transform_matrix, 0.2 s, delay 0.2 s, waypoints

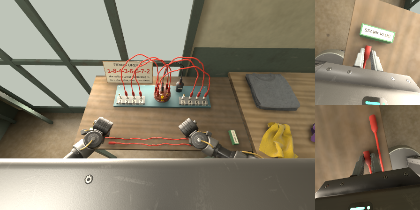R 340 -240 15, -1 -43 -90, -100 4 0, 21. L 352 354 16, 0 43 -91, 100 0 0, 20. Base. Head 0 60. Camera 117 0 818, 50 0 -87, 0 -100 0
right matrix: -0.033 -0.999 -0.013 0.340 -0.902 0.035 -0.430 -0.240 0.430 -0.002 -0.903 0.015; gripper: 0.021
left matrix: 0.003 1.000 0.002 0.352 0.905 -0.003 0.425 0.354 0.425 0.001 -0.905 0.016; gripper: 0.020
base: 0.000 0.000 0.000
head: -0.001 1.048

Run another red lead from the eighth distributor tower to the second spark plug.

right matrix: -0.033 -0.999 -0.013 0.345 -0.903 0.035 -0.429 -0.242 0.429 -0.003 -0.903 0.025; gripper: 0.000
left matrix: 0.009 1.000 0.008 0.354 0.905 -0.011 0.425 0.351 0.425 0.003 -0.905 0.027; gripper: 0.000
